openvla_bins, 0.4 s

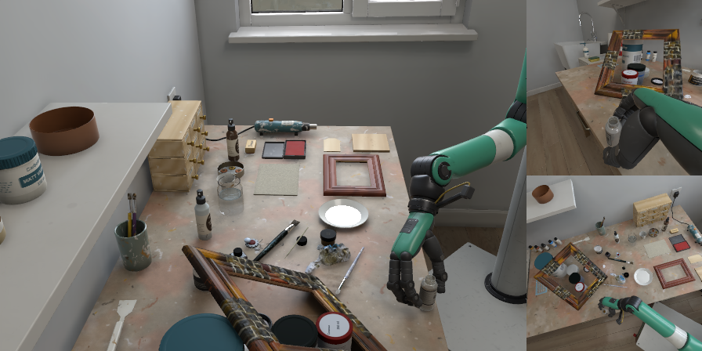R 349 249 1093, 30 95 5, -87 29 -41, 52, tips 21 21 153, 30 94 155, 6 94 154. Camera 834, -4 -85 -52

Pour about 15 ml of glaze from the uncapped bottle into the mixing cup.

128 128 128 128 128 128 82 128 131 128 128 123 128 128 123 128
